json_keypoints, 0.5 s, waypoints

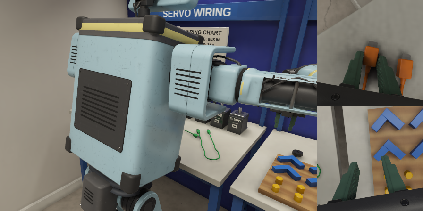R 394 -405 222, 30 5 -95, 14 -99 -1, 36. L 280 743 19, -34 37 -87, 73 68 0, 23. Base. Camera -494 -508 566, 73 60 -34, 64 -77 2
{"right": {"points": [357.8, -410.8, 336.0, 390.4, -377.2, 222.0, 398.1, -432.9, 221.6]}, "left": {"points": [320.8, 698.9, 123.0, 295.8, 757.4, 19.0, 264.2, 728.1, 19.1]}, "base": [0.0, 0.0, 0.000]}

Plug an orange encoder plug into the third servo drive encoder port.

{"right": {"points": [357.9, -410.9, 335.6, 390.5, -376.9, 221.7, 398.2, -432.6, 221.1]}, "left": {"points": [320.9, 697.3, 143.4, 287.6, 748.1, 39.5, 272.9, 734.6, 39.5]}, "base": [0.1, 0.1, 0.000]}
